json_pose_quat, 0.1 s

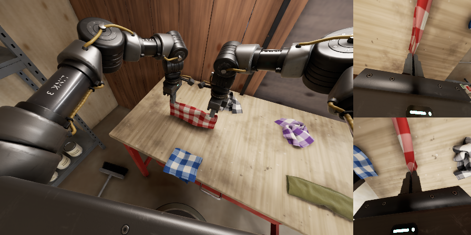R 576 -77 956, 0 0 -100, 96 -27 0, 4. L 633 128 956, 0 0 -100, -96 27 0, 2. Base. Camera 126 14 1446, 63 12 -77, 18 -98 0
{"right": {"position": [0.576, -0.077, 0.956], "rotation": [0.002, 0.797, 0.603, 0.001], "gripper": 0.004}, "left": {"position": [0.633, 0.128, 0.956], "rotation": [0.001, -0.605, 0.796, 0.001], "gripper": 0.002}, "base": [0.000, 0.000, 0.000]}

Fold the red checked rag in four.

{"right": {"position": [0.575, -0.105, 0.963], "rotation": [0.002, 0.798, 0.603, 0.000], "gripper": 0.006}, "left": {"position": [0.633, 0.102, 0.964], "rotation": [0.001, -0.605, 0.797, 0.001], "gripper": 0.000}}
